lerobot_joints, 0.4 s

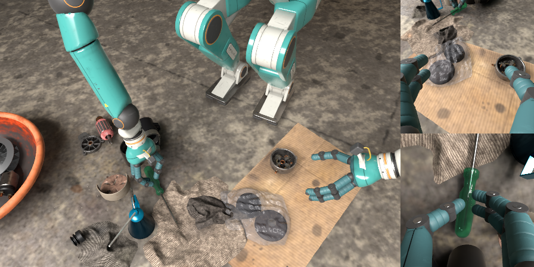R joints 105 31 -130 64 56 -9 117, 513 -85 32, 10 28 -96, 96 -29 2, 9, tips 0 -12 143, 12 15 146, -12 14 145. L joints 61 80 -99 81 -143 -50 -99, 337 333 158, 27 -80 -54, -96 -24 -12, 110, tips 0 65 146, 12 -63 147, -12 -63 147. Torso joints 20. Camera 828 325 846, -51 -36 -78, -54 84 -4
{"right_j1.pos": 105.0, "right_j2.pos": 30.6, "right_j3.pos": -129.6, "right_j4.pos": 64.3, "right_j5.pos": 55.5, "right_j6.pos": -9.4, "right_j7.pos": 117.0, "right_grip.pos": 7, "right_thumb_x.pos": 0.0, "right_thumb_y.pos": -11.8, "right_thumb_z.pos": 142.8, "right_index_x.pos": 11.5, "right_index_y.pos": 14.7, "right_index_z.pos": 146.3, "right_middle_x.pos": -11.5, "right_middle_y.pos": 13.8, "right_middle_z.pos": 145.2, "left_j1.pos": 60.9, "left_j2.pos": 79.8, "left_j3.pos": -98.8, "left_j4.pos": 80.8, "left_j5.pos": -143.0, "left_j6.pos": -50.1, "left_j7.pos": -99.5, "left_grip.pos": 87, "left_thumb_x.pos": 0.0, "left_thumb_y.pos": 64.5, "left_thumb_z.pos": 145.6, "left_index_x.pos": 11.5, "left_index_y.pos": -62.7, "left_index_z.pos": 147.0, "left_middle_x.pos": -11.5, "left_middle_y.pos": -62.5, "left_middle_z.pos": 146.8, "t1.pos": 19.6}

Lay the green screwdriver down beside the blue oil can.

{"right_j1.pos": 104.2, "right_j2.pos": 30.9, "right_j3.pos": -128.7, "right_j4.pos": 64.4, "right_j5.pos": 52.6, "right_j6.pos": -10.5, "right_j7.pos": 118.7, "right_grip.pos": 4, "right_thumb_x.pos": 0.0, "right_thumb_y.pos": -10.8, "right_thumb_z.pos": 143.7, "right_index_x.pos": 11.5, "right_index_y.pos": 11.1, "right_index_z.pos": 145.5, "right_middle_x.pos": -11.5, "right_middle_y.pos": 12.8, "right_middle_z.pos": 145.2, "left_j1.pos": 61.0, "left_j2.pos": 79.9, "left_j3.pos": -98.8, "left_j4.pos": 80.9, "left_j5.pos": -143.0, "left_j6.pos": -50.0, "left_j7.pos": -99.4, "left_grip.pos": 87, "left_thumb_x.pos": 0.0, "left_thumb_y.pos": 64.6, "left_thumb_z.pos": 145.6, "left_index_x.pos": 11.5, "left_index_y.pos": -63.1, "left_index_z.pos": 147.0, "left_middle_x.pos": -11.5, "left_middle_y.pos": -63.5, "left_middle_z.pos": 146.7, "t1.pos": 18.9}
